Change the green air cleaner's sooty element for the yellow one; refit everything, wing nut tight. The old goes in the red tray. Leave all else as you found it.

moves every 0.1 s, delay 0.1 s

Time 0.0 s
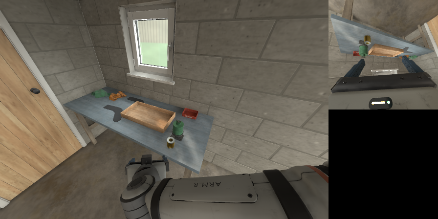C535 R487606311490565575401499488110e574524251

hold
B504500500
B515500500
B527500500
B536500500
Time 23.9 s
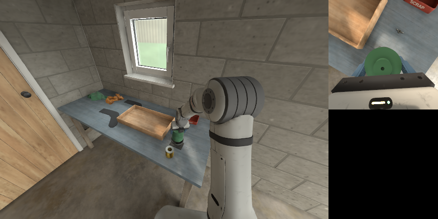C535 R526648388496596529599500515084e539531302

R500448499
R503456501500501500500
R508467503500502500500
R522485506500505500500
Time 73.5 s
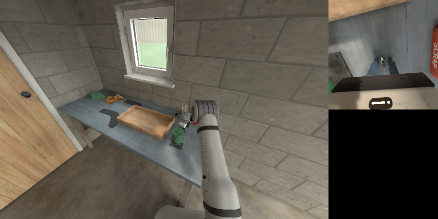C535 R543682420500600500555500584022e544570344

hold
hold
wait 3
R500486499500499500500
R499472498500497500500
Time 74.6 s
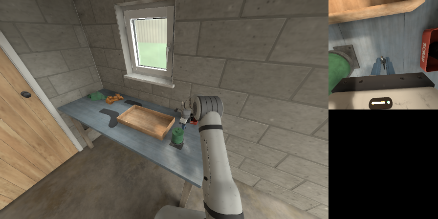C535 R542667417500600501547499588014e543560337

R485454472499482500500
R482457468500481500500
R480461464500481500500
R479466462499482500500
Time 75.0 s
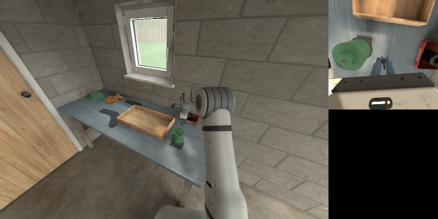C535 R535644404500600501519499598014e540541319

R479475463499484499500
R481483466500486500500
R487496476500491500500
R493506488499496500500
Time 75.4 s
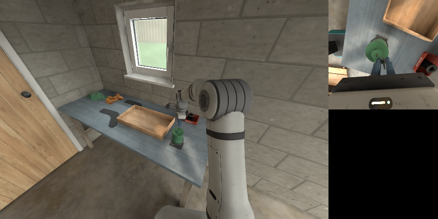C535 R527635389500600501497499600014e538533307

R498508496
hold
hold
hold
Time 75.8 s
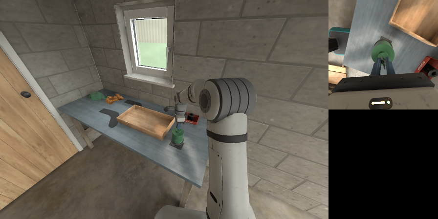C535 R526637387500600500495500600014e538533307

R500503501
R500506500
R500508500
R500507500
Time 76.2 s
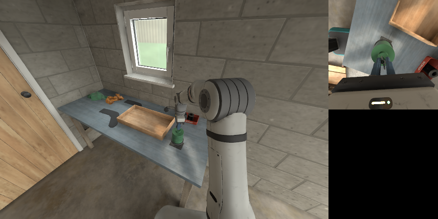C535 R526639387500600500495500600014e538534308

R500504499
hold
hold
R500500500500522500500
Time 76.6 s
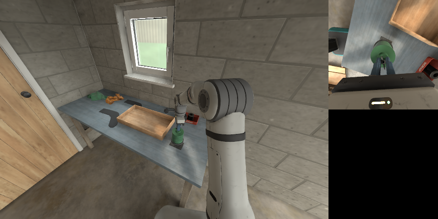C535 R526641387500600500495500600014e538534308

R500500500500546501500
R500500499500556501500
R500500499500556501500
R500500499499556500500
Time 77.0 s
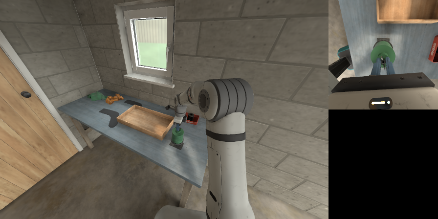C535 R526641387500600500546500589014e538534308

R500500499499556501500
R499500499499556501500
R499500499500552501534
R499500499500533500500
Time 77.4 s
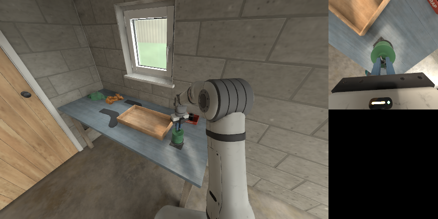C535 R526641387500600500599500517013e537534308

hold
R500500500500502500500
hold
hold
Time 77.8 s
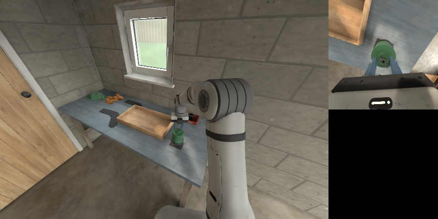C535 R526641387500600500600500497046e537534308

R500499500
R503496500
R507492502
R511493512500496500500
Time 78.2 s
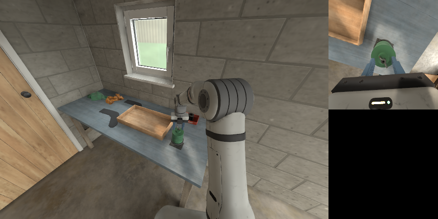C535 R527640387500600500600500497048e538534307

R513496521500492500500
R518500518499491500500
R522500507500491500500
R521499493501491500500
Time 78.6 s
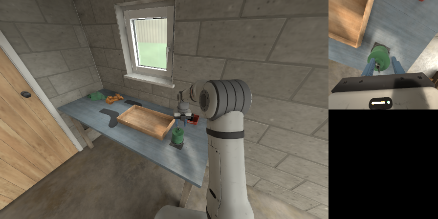C535 R532638393500600500600500506048e540536311

R516500482500491500500
R507500475500491499500
R498500474500491499500
R487499481500490500500
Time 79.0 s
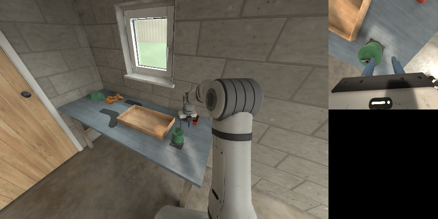C535 R538638387500600500598500520048e542532305

R479500492500490500500
R476500507499491500500
R478500517499491500500
R486500527500490500500
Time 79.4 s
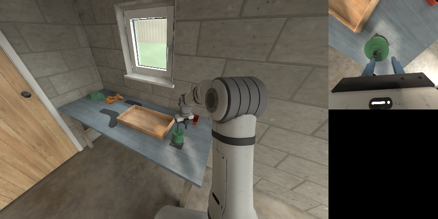C535 R530638386500600500594500534047e539533307

R495500530500491500500
R507500525500491500500
R517500515500491500500
R522500502501491500500
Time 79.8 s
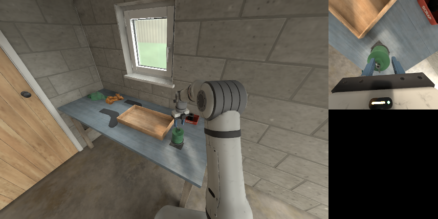C535 R530638396500600499588500547048e539538314

R523500491501491500500
R516500480500491500500
R508500475500491500500
R495500477500491500500
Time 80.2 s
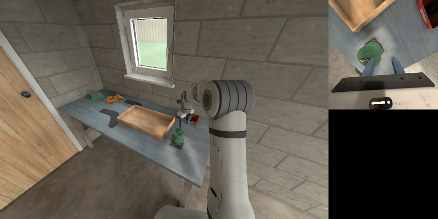C535 R537639393500600500582500557048e542535311

R484499484500491500500
R476500496500490499500
R473500507500490500500
R476500519499491500500
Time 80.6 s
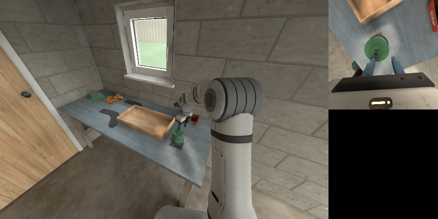C535 R532638387500600501574499568047e540533306

R484500526499491500500
R496501527500491501500
R509500522501491501500
R519499511501491500500
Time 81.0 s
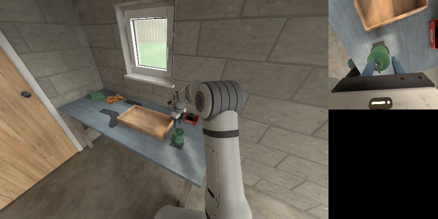C535 R526639395500600499563500577048e537538314

R524500500501491500500
R523500488501491500500
R518500480500491500500
R505500477500491499500
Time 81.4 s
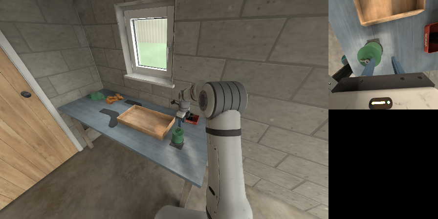C535 R534639396499600500553500585048e541537314

R491499480500491499500
R479500487500490499500
R472500497500490500500
R471500508499491500500
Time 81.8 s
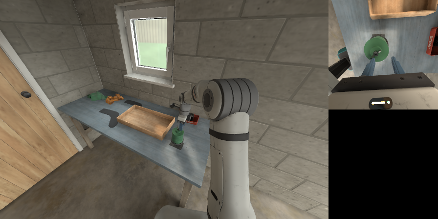C535 R530639389500600501539499592047e538534308

R474500517499491500500
R486500522500491500500
R500500523500491501500
R514500518501491501500
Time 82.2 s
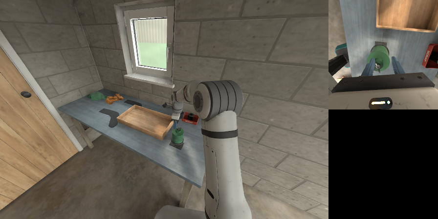C535 R522639394501600500527500596048e536537313

R523500510501491500500
R525500498501491500500
R523500488500491500500
R514500481500491500500
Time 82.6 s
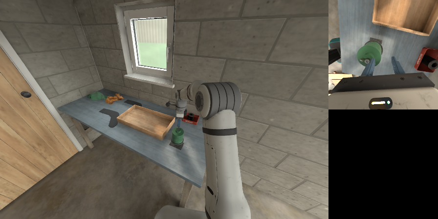C535 R531639398500600500513500599048e540538315

R501499478500491500500
R486500480500491499500
R476500485500490499500
R475501492500490500500
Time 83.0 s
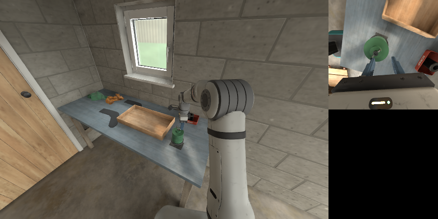C535 R529639390500600501499499600047e538535309

R480502498499492500500
R493504497499495500500
R504505495
R509503494
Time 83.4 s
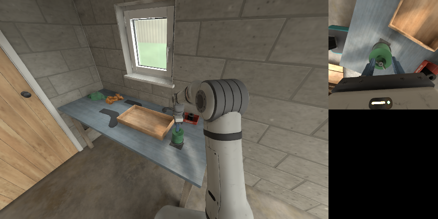C535 R523640389501600500489500599048e536535309

R507503496
R503502499
hold
R501500500
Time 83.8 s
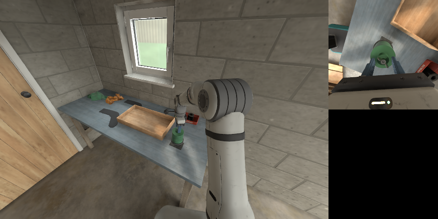C535 R526641387500600500489500599048e538534308

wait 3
R500500500500500500460
R500500500500500500460
R500499500500500500460
R500499500500500500460
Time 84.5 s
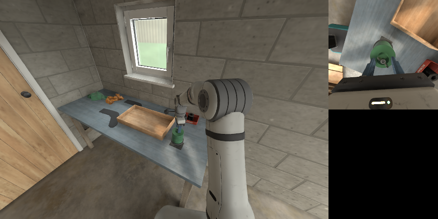C535 R526642387500600500489500599036e538534309

hold
hold
hold
R500500500
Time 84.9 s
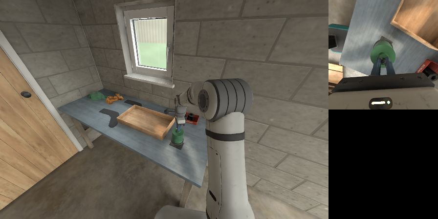C535 R526641387500600500489500599014e538534309

R500500500500511500500
R500500500500530500500
R500500500500544501500
R500500500500548501500
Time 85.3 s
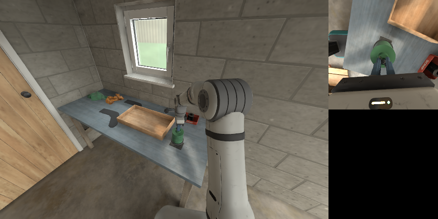C535 R526641387500600500509500600013e538534309

R500500500500549501500
R500500500500549501500
R500500500500549501500
R500500500500549501500
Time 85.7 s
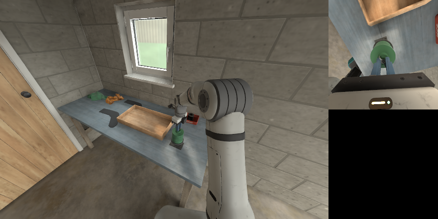C535 R526641387500600500578500563013e538534309

R500500500500549501500
R500500500500549501500
R500500500500550501500
R500500500500550501500
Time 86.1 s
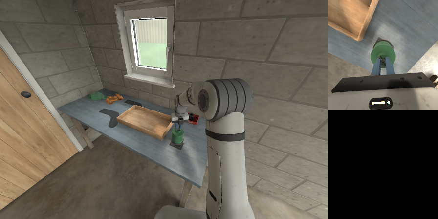C535 R526641387500600500600500506013e538534308

R500500500500549501500
R500500500500549501500
R500500500500550501500
R500500500500550501500
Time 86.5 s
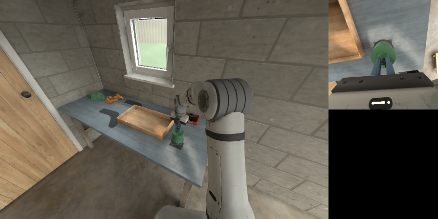C535 R526641387500600500573500432013e538534309

R500500500500550501500
R500500500500550501500
R500500500500550501500
R500500500500551501500
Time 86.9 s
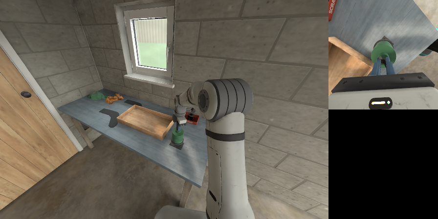C535 R526641387500600500520500402013e538534309

R500500500500547501500
R500500500500539501500
R500500500500527501500
hold
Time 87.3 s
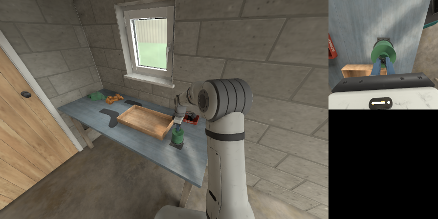C535 R526641387501600500458500409014e537534309

hold
hold
R500500500500503501518
hold
hold
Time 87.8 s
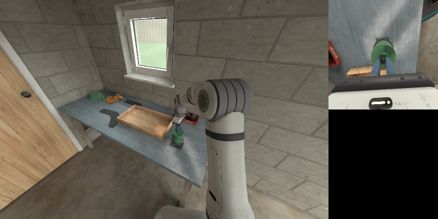C535 R526641387500600500450500414014e538534309

hold
hold
hold
hold
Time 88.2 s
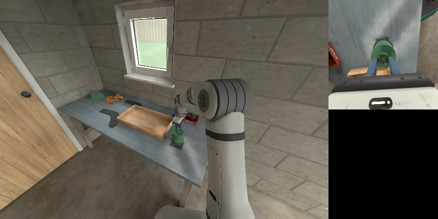C535 R526642387500600500448500415032e538534309

hold
R500487500501500500540
R500473498501500500540
R501459490503500500540
R502454482506500500540
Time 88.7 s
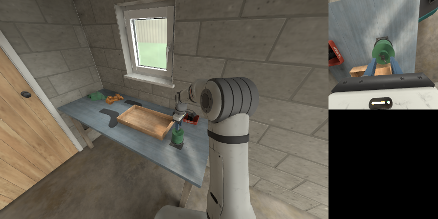C535 R526634387500600501447501415044e538533306

R503456472508500501540
R504463467508500501540
R504474471505500501540
R503484479503500501534
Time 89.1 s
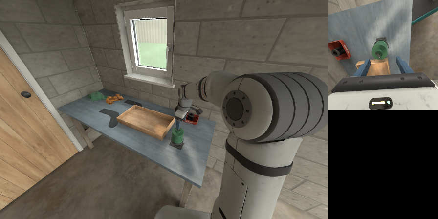C535 R528616374498599513447510416085e542523281

R502493490501500500500
hold
R500500500
hold
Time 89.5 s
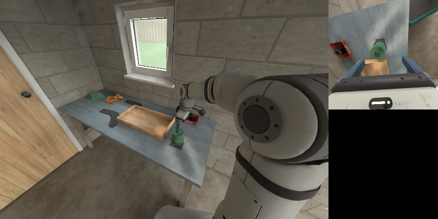C535 R529614371498599514447511416110e542522277

hold
hold
hold
hold
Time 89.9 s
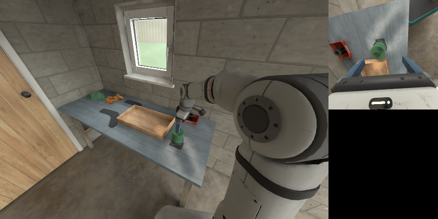C535 R529614371498599514447511416110e542522277

hold
hold
hold
hold
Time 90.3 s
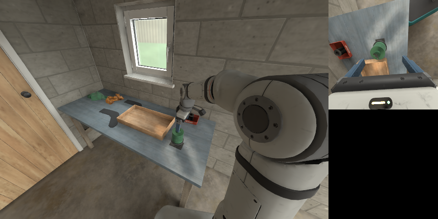C535 R529614371498599514447511416110e542522277

done
